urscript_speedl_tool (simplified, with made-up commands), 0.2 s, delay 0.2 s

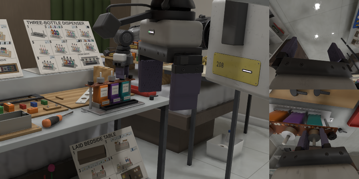R -47 265 1413, 0 100 0, 44 0 90, 33. L 49 106 444, 0 100 0, -38 0 93, 94. Base. Camera 400, 1 23 97, 100 -4 0

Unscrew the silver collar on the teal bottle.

right: speedl(in_tool([-0.006, 0.001, -0.001, -0.01, 0.01, -2.19]), a=5)
right: rq_move(255)
left: speedl(in_tool([0.000, 0.000, 0.000, 0.00, 0.00, 0.00]), a=5)
left: rq_move(0)
set_base([0.000, 0.000, 0.00])
